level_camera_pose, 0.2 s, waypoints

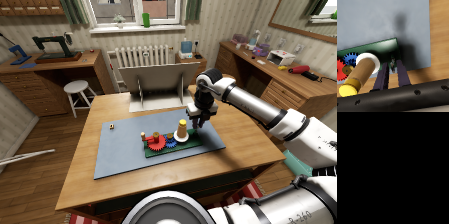R 129 433 362, 0 100 0, 97 0 24, 18. Base. Head 0 44. Camera 542, 0 70 72, 100 0 0
R532608340500600500597500524018 B500500500 E500500

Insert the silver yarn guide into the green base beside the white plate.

hold
